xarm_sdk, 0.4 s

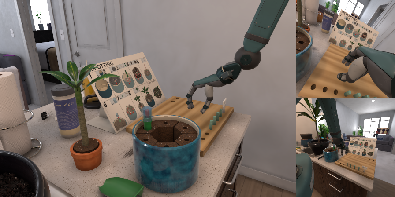R 458 258 1042, 2 27 -96, 97 22 8, 36, tips 15 21 124, 24 72 126, 6 72 126. Base. Camera -84 759 1358, 82 -45 -36, -49 -87 -3
arm.set_servo_cartesian([457.7, 257.8, 1041.8, 175.1, -14.7, 103.9])
arm.set_gripper_position(317)
arm.move_thumb(15.1, 21.3, 124.3)
arm.move_index(23.7, 72.0, 125.7)
arm.move_middle(6.3, 72.3, 125.7)
base.move(0.0, 0.0, 0.0)

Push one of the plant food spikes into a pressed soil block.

arm.set_servo_cartesian([449.4, 188.8, 1000.0, 174.6, -19.6, 91.8])
arm.set_gripper_position(316)
arm.move_thumb(15.6, 21.2, 123.9)
arm.move_index(23.7, 71.9, 125.8)
arm.move_middle(6.3, 72.2, 125.7)
